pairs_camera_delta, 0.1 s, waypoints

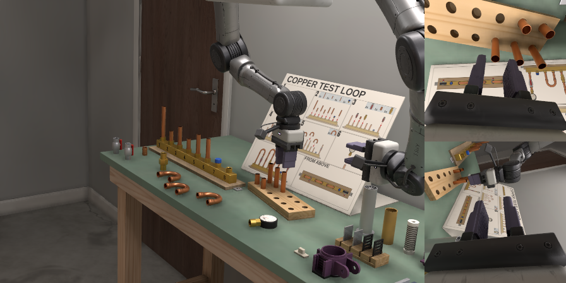R 338 28 1310, -57 -23 79, 4 -97 -26, 27. L 214 59 1615, -4 96 26, -38 -26 89, 30. Base. Camera 586, 5 -96 -26

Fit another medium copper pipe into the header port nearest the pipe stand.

R: position x=+0 y=-1 z=+0 rotation rx=-0.2 ry=+0.0 rz=-0.3 | L: position x=-1 y=+29 z=+8 rotation rx=+0.0 ry=-0.7 rz=-0.4 | base forward=+0 left=+0 turn_left=+0.0
